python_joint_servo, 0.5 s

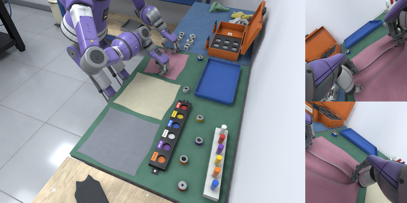R joints 66 44 -77 127 13 -84 79, 414 -96 16, 0 0 -100, 100 0 0, 0, tips 15 54 118, 25 45 121, 2 57 125, -12 51 122. L joints 30 29 -41 131 -4 -88 49, 392 95 15, 3 0 -100, -100 0 -3, 36, tips 15 -22 123, 21 -73 125, 4 -75 125, -13 -73 122. Torso joints 437. Base. Camera 723 -944 731, -27 63 -73, 92 39 0
right.servo_j([1.159, 0.769, -1.349, 2.213, 0.222, -1.467, 1.386])
right.gripper.move(0.000)
right.move_thumb(0.015, 0.054, 0.118)
right.move_index(0.025, 0.045, 0.121)
right.move_middle(0.002, 0.057, 0.125)
right.move_ring(-0.012, 0.051, 0.122)
left.servo_j([0.531, 0.502, -0.716, 2.280, -0.062, -1.530, 0.849])
left.gripper.move(0.036)
left.move_thumb(0.015, -0.022, 0.123)
left.move_index(0.021, -0.073, 0.125)
left.move_middle(0.004, -0.075, 0.125)
left.move_ring(-0.013, -0.073, 0.122)
torso.move(0.437)
base.move(0.000, 0.000, 0.000)

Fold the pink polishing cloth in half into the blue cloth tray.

right.servo_j([1.156, 0.770, -1.351, 2.207, 0.221, -1.463, 1.386])
right.move_thumb(0.019, 0.072, 0.108)
right.move_index(0.019, 0.036, 0.116)
right.move_middle(0.004, 0.045, 0.119)
right.move_ring(-0.012, 0.050, 0.122)
left.servo_j([0.526, 0.504, -0.719, 2.277, -0.066, -1.525, 0.851])
left.gripper.move(0.014)
left.move_thumb(0.016, -0.036, 0.122)
left.move_index(0.021, -0.064, 0.124)
left.move_middle(0.004, -0.068, 0.124)
left.move_ring(-0.013, -0.065, 0.122)
